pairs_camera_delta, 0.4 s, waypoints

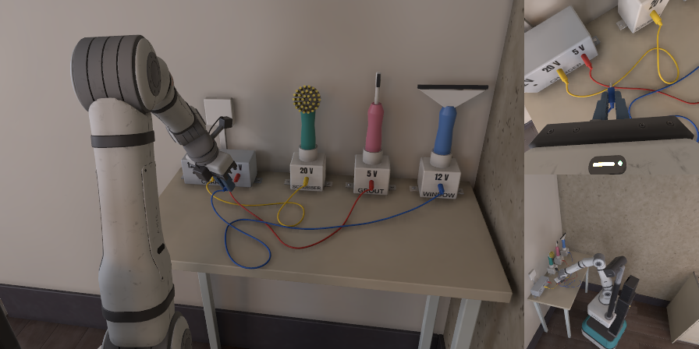R -87 26 1111, 34 58 74, 78 27 -57, 12. Base. Camera 648, -6 -87 -49

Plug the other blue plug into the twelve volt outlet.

position x=-116 y=-14 z=+76 rotation rx=-0.9 ry=-15.2 rz=-8.7 grip=-11 | base forward=+0 left=+0 turn_left=+0.0
